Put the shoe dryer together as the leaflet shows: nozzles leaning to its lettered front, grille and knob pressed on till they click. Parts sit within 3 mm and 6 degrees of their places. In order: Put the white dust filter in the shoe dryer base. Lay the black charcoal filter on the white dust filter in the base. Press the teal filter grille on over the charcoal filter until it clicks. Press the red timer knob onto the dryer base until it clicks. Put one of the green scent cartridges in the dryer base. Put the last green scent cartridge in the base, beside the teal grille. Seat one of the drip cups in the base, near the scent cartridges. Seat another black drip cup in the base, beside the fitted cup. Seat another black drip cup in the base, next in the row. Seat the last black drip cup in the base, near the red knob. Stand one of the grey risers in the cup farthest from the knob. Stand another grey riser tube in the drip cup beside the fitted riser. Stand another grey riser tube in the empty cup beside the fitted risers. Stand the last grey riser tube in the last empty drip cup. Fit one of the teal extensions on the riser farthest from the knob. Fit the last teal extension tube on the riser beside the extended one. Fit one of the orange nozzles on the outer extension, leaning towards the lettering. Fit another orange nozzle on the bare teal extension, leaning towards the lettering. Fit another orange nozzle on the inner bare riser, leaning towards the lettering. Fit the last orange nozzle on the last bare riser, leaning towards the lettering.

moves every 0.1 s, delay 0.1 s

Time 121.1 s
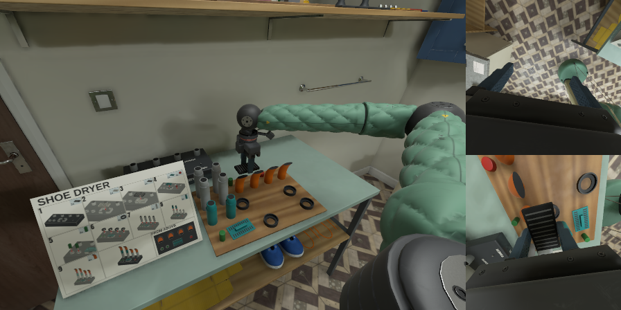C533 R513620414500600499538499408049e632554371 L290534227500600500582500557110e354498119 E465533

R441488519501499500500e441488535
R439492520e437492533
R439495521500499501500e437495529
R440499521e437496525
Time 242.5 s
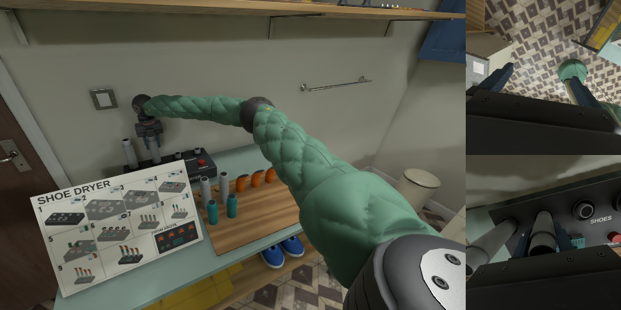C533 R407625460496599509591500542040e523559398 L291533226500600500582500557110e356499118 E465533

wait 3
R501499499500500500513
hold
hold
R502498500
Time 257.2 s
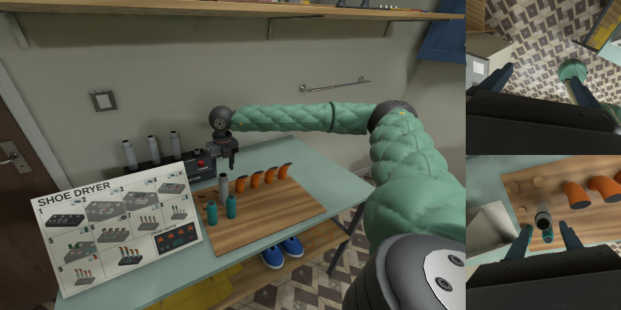C533 R492621408500600500590500543059e616557382 L290535226500600500582500557110e354499118 E465533

R501515500
R501525499
R501531499
R502531499
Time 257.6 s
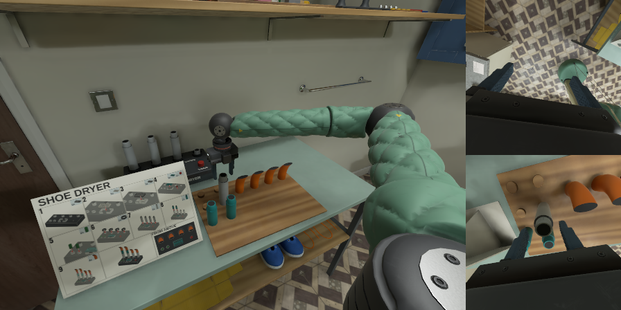C533 R492629408500600500590500543059e616559383 L290535226500600500582500557110e354499118 E465533

R502528499500500500500
R501522500
R501516500e492502504
R501510500500500500500e495501503
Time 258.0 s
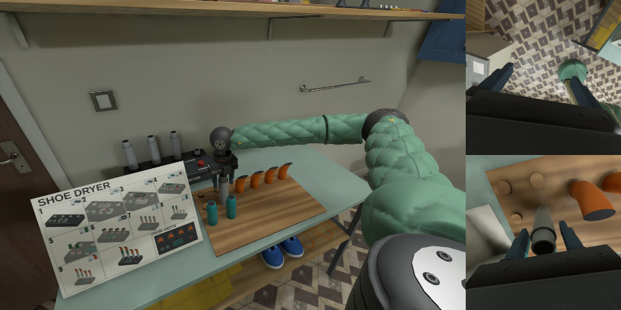C533 R492641408500600500590500543059e614563383 L290535226500600500582500557110e354499118 E465533

R501507499
R501504499
hold
R502499500
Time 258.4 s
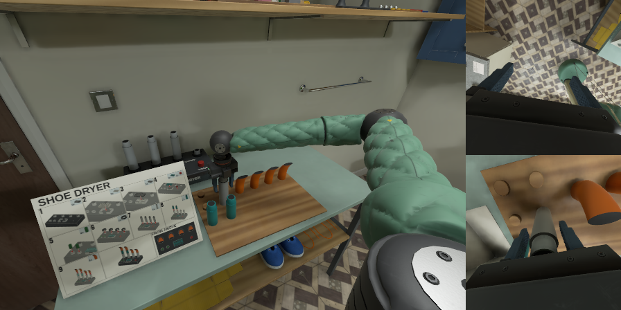C533 R492644408500600500590500543059e614564383 L290535226500600500582500557110e354499118 E465533

R502498500500500500470
hold
R501499500
R501500500
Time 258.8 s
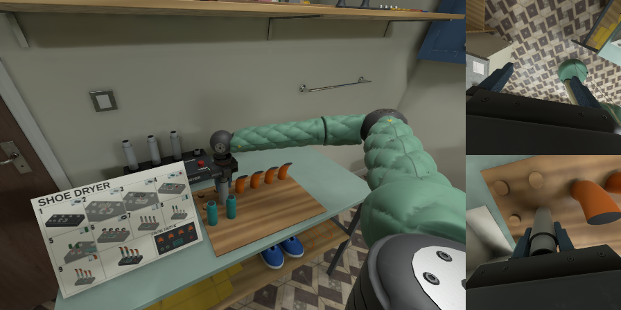C533 R492644408501600500590500543040e614564383 L290535226500600500582500557110e354499118 E465533

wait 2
R501496499
R501492499
R501489500
R501486500
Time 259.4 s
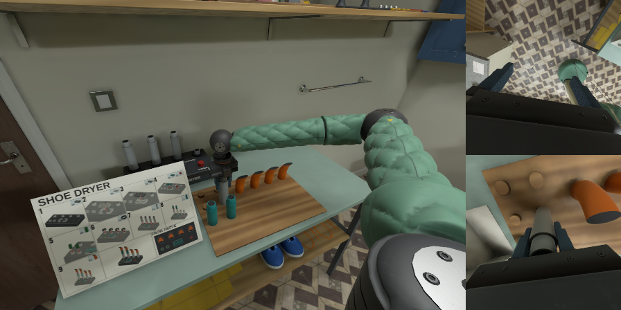C533 R492642408501600500590500543040e614564383 L290535226500600500582500557110e354499118 E465533

R500478502
R498470507
R490465521
R482465535e474488514
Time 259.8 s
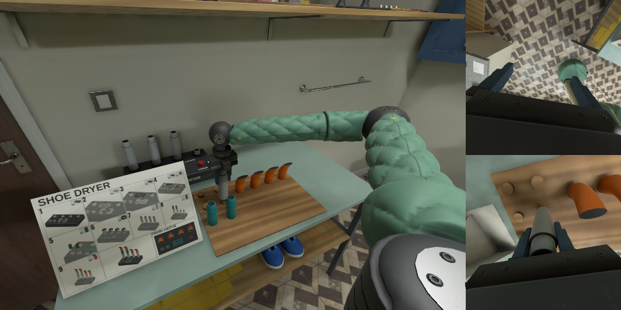C533 R491634410500600500590500543040e614561383 L290535226500600500582500557110e354499118 E465533

R476468548e465488517
R473473553e460493518
R472477555e456495518
R472479555e453493517
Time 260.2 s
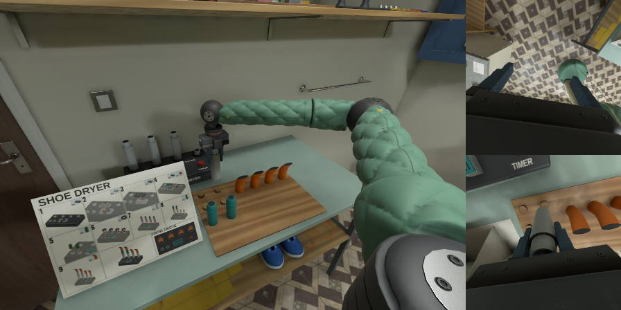C533 R482621428501600499590500543040e602557389 L290535226500600500582500557110e354499118 E465533

R472480557
R472483557
R472485556
R472488556
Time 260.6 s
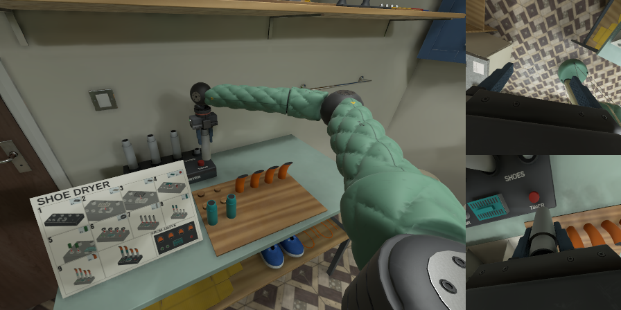C533 R468611456501600499590500543040e577553397 L290534226500600500582500557110e355499118 E465533

R475491551e441498509
R479494544e445497506
R483500536
R488507526
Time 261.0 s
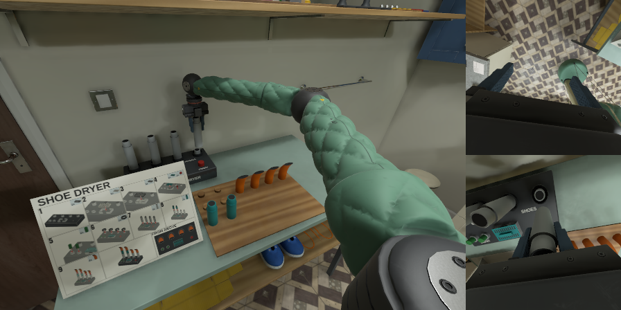C533 R459609474501600498590500543040e561552399 L291535226500600500582500557110e355499117 E465533

R495511515
R500511505
R503508501
hold
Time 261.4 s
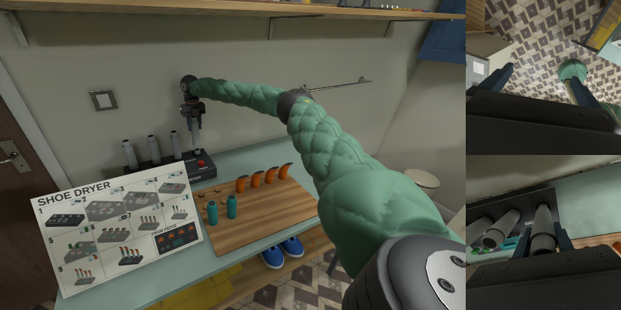C533 R455613482501600500590500543040e553554400 L291535226500600500582500557110e355499117 E465533

hold
hold
R501499499
hold
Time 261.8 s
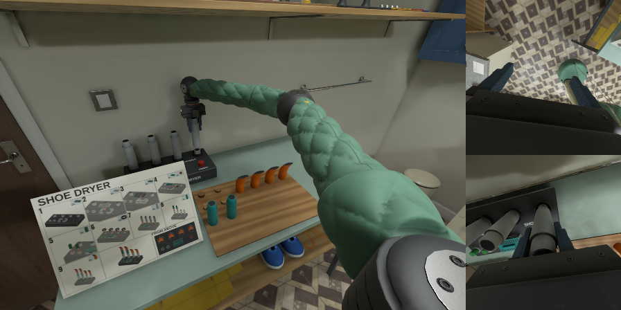C533 R455614482501600500590500543040e553555400 L291535226500600500582500557110e355499117 E465533

hold
R502499499
R502499499
hold
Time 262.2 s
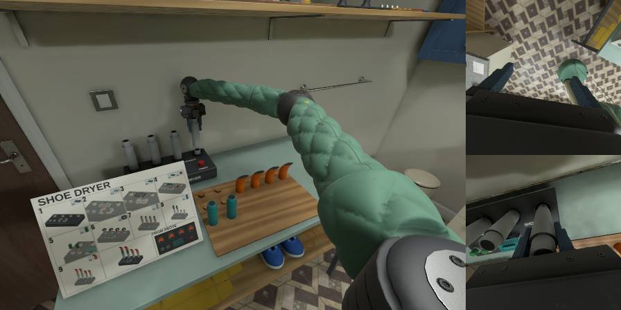C533 R455614482501600500590500543040e553555400 L291535226500600500582500557110e355499117 E465533

hold
R501506499
R501512499499500500500
R502514499
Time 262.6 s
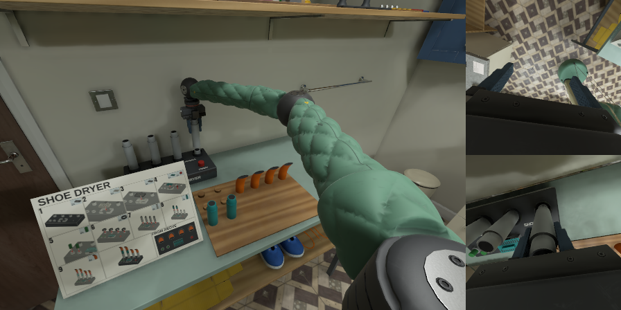C533 R455617482501600499590500543040e552556400 L291535226500600500582500557110e355499117 E465533

R502511500
R502510499
R501510499
R501510499
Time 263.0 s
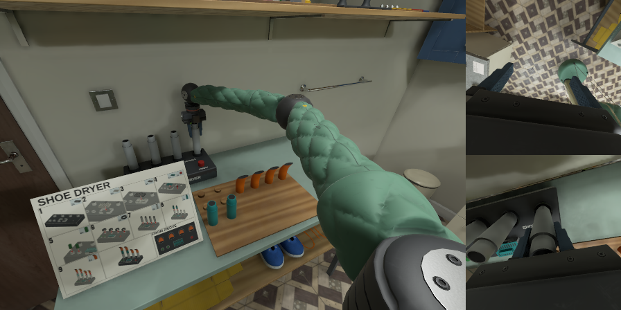C533 R455622482501600499590500543040e552559400 L291535226500600500582500557110e355499117 E465533

R501510499
R502509500
R502507500
R501504499
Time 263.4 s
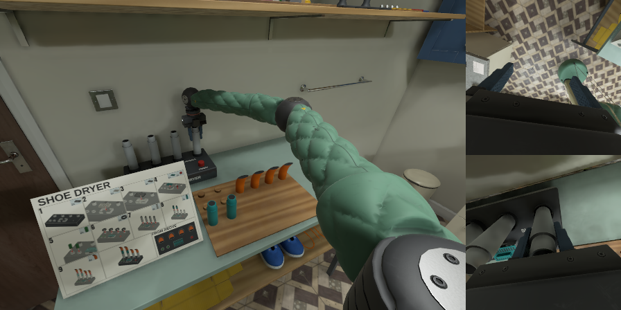C533 R455627482501600499590500543040e552561400 L291535226500600500582500557110e355499117 E465533

hold
hold
hold
R502501500499500500513
hold
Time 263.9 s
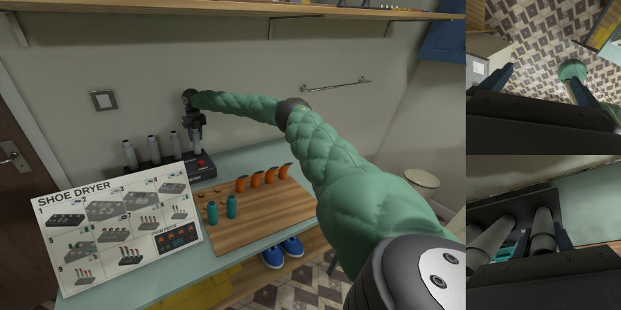C533 R455627482501600499590500543040e552561400 L291535226500600500582500557110e355499117 E465533

hold
R501499499
R501496499
R502488499
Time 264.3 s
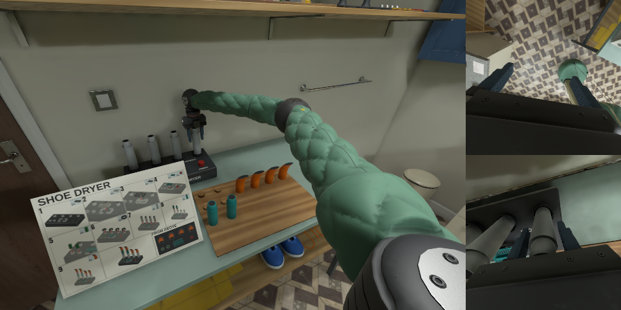C533 R455627482501600498590500543053e552561400 L291535226500600500582500557110e355499117 E465533

R502478499
R501466499
R501459499
R503460498
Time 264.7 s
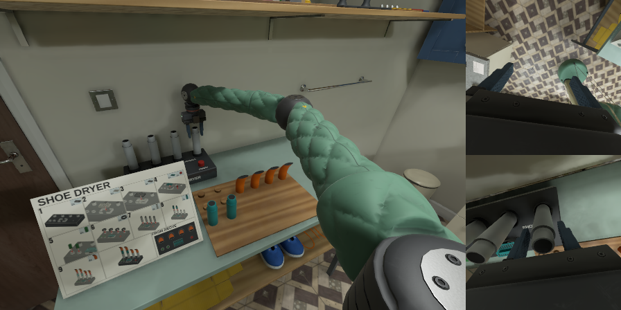C533 R455617482501600498591500543053e552556400 L291535226500600500582500557110e355499117 E465533

R505465493
R512474480501500501500
R519484466501500501506e532492498
R526493454
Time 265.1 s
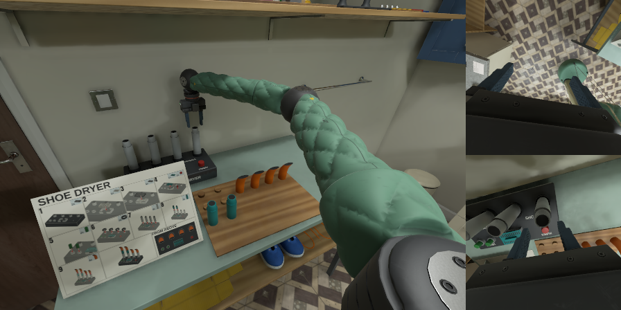C533 R458604476500600500590500543053e564550399 L291535226501600500582500557110e356499117 E465533

R529500447501500501500
R530505443
R529508444501500501500
R528511444501500501500
